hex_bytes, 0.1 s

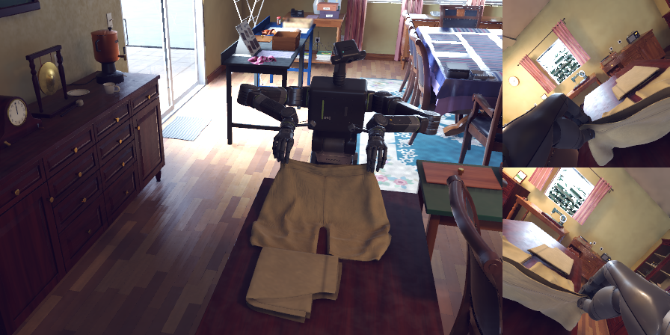R 143 818 1748, -10 87 -49, -19 -50 -85, 0, tips 15 38 125, 21 50 126, 3 48 125, -13 47 122, -28 49 109. L 471 819 1676, -10 87 -49, 18 50 85, 0, tips 16 -40 125, 22 -53 126, 6 -51 128, -12 -47 122, -28 -49 110. Base. Camera 1026, 0 44 90, 100 0 0

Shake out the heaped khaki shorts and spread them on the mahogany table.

80C85782B800800800FFF8008008008008008008008008008008008008008008007FC7AA837800800800FFF8008008008008008008008008008008008008008008007A1800800
